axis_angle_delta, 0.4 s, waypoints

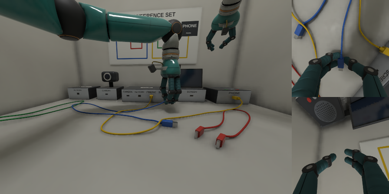R 795 -172 1131, 77 -12 -62, 16 99 1, 20, tips 0 -19 146, 12 18 147, -12 18 147. L 564 44 893, 0 0 -100, 83 56 0, 8, tips 0 16 144, 12 -7 146, -12 -12 145. Base. Head 16 12. Camera 188 26 983, 94 27 -21, 27 -96 0

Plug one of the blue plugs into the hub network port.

right position: 0.0 0.0 -0.1; thumb: 0.0 -0.1 -0.1; index: 0.0 0.0 0.0; middle: 0.0 0.1 0.0
left position: -0.1 1.7 2.1; rotation: -0.10 -0.10 0.99 14.4; gripper: 0.0; thumb: 0.0 -1.8 -0.8; index: 0.0 1.3 -0.6; middle: 0.0 1.2 -0.5
